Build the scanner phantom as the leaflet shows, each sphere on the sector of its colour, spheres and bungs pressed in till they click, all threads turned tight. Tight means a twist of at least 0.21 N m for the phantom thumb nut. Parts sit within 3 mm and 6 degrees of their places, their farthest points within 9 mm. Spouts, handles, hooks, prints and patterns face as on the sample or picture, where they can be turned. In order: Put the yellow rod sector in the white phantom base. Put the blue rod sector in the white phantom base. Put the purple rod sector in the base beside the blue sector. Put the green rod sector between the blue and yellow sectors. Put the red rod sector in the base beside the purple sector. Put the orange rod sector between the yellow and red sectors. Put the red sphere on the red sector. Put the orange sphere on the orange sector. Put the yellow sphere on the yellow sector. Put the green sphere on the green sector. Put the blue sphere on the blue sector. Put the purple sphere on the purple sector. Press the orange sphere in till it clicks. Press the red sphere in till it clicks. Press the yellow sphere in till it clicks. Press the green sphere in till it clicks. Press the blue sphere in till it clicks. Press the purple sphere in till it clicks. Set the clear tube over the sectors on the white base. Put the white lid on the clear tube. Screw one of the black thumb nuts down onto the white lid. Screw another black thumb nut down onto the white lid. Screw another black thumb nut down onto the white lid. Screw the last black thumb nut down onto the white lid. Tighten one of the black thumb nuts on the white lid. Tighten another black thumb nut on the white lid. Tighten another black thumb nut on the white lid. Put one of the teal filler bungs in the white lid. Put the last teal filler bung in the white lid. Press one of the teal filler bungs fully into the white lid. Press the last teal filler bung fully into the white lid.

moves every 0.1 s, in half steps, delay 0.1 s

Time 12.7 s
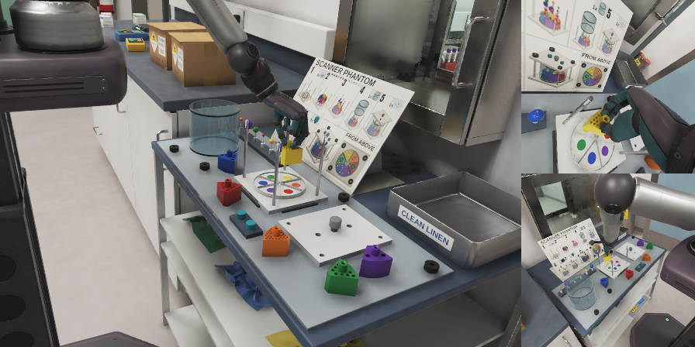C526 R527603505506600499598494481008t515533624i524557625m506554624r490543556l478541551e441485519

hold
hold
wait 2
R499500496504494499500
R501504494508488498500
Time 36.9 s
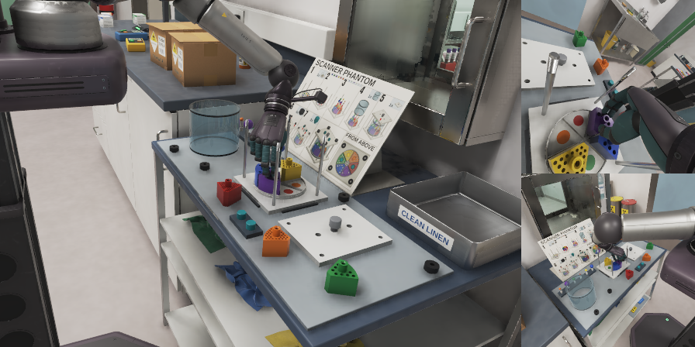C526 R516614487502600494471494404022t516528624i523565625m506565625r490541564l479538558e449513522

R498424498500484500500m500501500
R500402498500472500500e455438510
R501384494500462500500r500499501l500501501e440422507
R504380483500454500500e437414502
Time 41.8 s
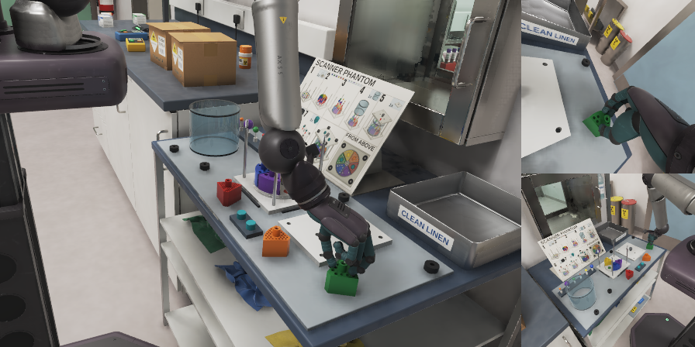C526 R546619406505600498594494468019t515529625i523563626m506563625r490540566l478539560e505491450

Rt500506500i500495500m500495500
Rt500507500i500495500m500495500
Ri500494500m500500499
Rt500508499i500500499
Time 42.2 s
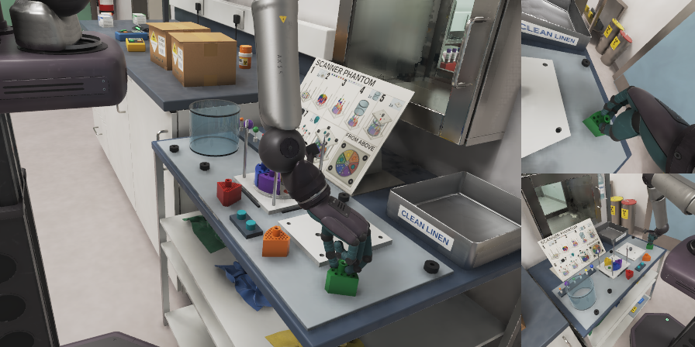C526 R546619406505600498594494468011t515533626i524558626m506559626r490540566l478539560e505491450

Rt500506498i500497499m500496499
Rt501509497i499495498m500493498r500500498l501500498
Rt501512496i498492498m500491497r500500497
R498490498t501514496r500500497l501500497
R498468498500498500500m499492497r500500497
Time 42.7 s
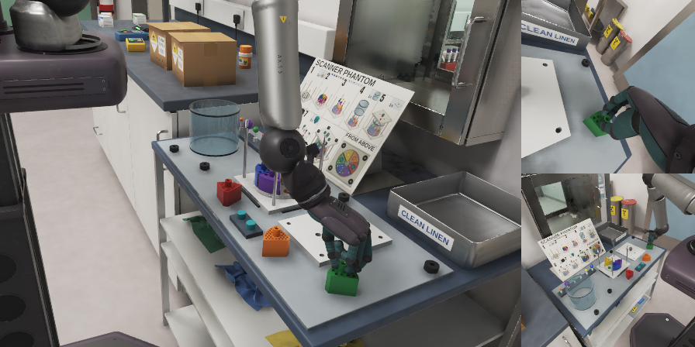C526 R546619406505600498594494468008t515535625i524556626m507559626r490540564l479539558e505490450

R498438498500492500500t501512496i499495498m499493497r500500497l501500497
R498410498500482500500t501510497i499496499m499494498r500500497
R497390503500474500500i499496498r500500497l500500498e460394466
R496376509500466500500t501512496i499495498m500493497r500500497l500500498e446382459
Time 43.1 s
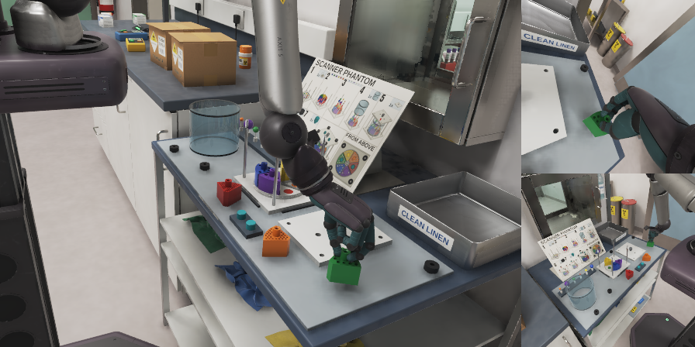C526 R546608406505600498596494474008t516535625i524557626m506558626r490540560l479539555e501477446

R489380531502460500500t500513496i499494498l500500498e437386467
R480396558502456500500i499494498m500493497r500501498l500501498e434398482
R473420588500456500500
R467444608500458500500l500501499
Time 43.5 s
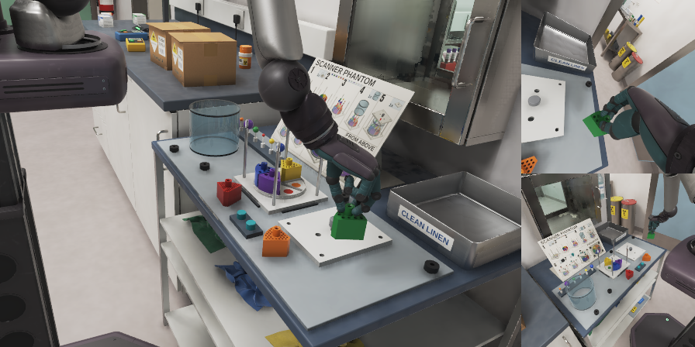C526 R544588413506600500600494498007t516535625i524556626m506558626r491540557l479540552e489458443

R465462620500458500500r499501499l500501499
R462472625502460500500
R462474625502460500500
R462474625500462502500r500502499l500501500
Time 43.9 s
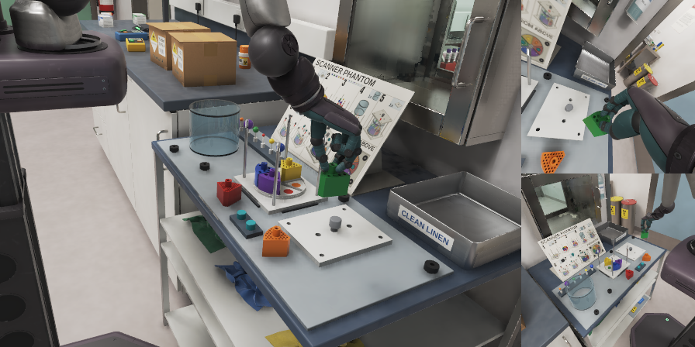C526 R537581434506600501597494524007t516535625i524556625m506558626r490541556l478541551e482450450

R464474623500462502500
R464474623500462500500
R462474623500462500500e460476533
R462472625502462500500e460476531
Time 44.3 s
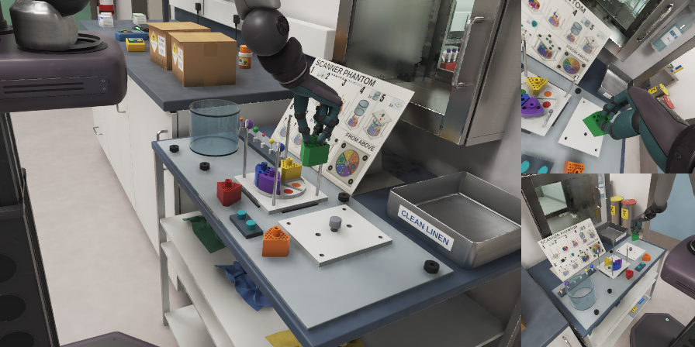C526 R531576457505600502588494546007t516535625i524556625m506558626r490543556l478542551e474445455

R462472623502462500500e461478527
R462474623502460500500e464482520
R464476623500460500500e471486519
R464482625500458502500e480494519
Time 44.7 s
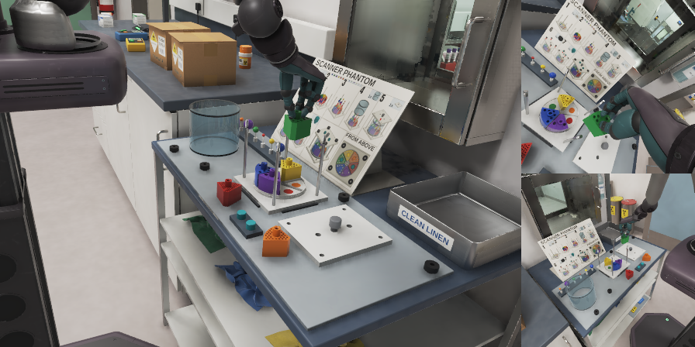C526 R524572479505600504575494566007t516535625i524556625m506558626r490543556l478542551e467441460

R467506618500454502500
R468540605500450500500
R475576579500450500500
R484604549502454500500
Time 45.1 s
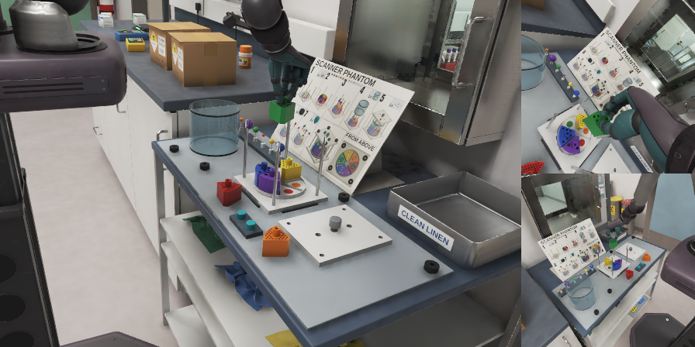C526 R518575500503600504553495585007t516535625i524556625m506558626r490543556l478542551e471446466

R492616520502460500500
R497612505502466500500
R498592498502474500500
R497570497502480500500
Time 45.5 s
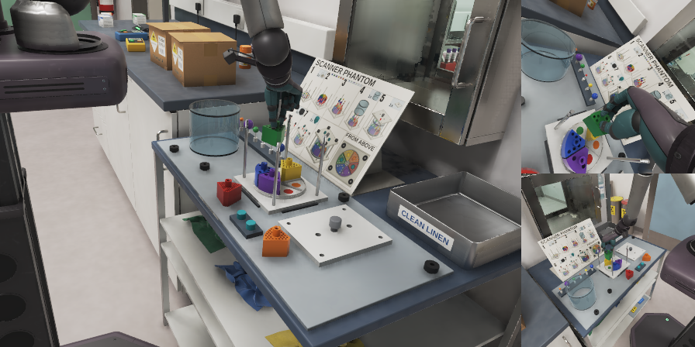C526 R517595505502600505530495595007t516535625i524556625m506558626r490543556l478542551e485463472

R497544497500488500500
R497520497500494500500t499513496
R500504498
R500498498
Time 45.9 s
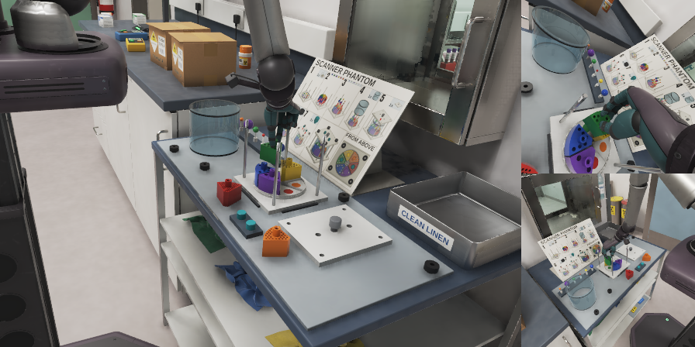C526 R516603505501600505523495597007t515535625i524556625m506558626r490543556l478542551e489468473

hold
hold
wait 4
R498502498500494498500
R498506498499488496500
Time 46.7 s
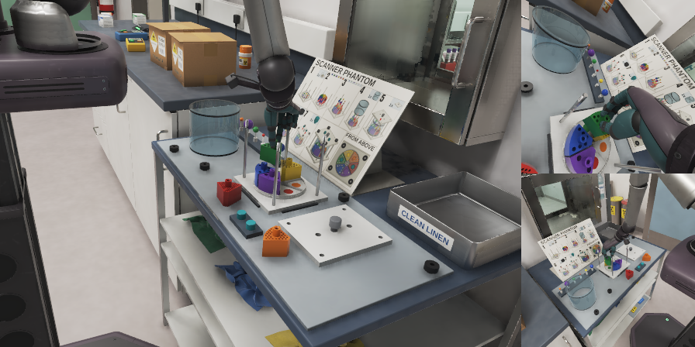C526 R517603505502600505522494597007t515535625i524556625m506558626r490543556l478542551e489468473

R498518498499486496500
R498532498500490498500
R497542497
R500544498
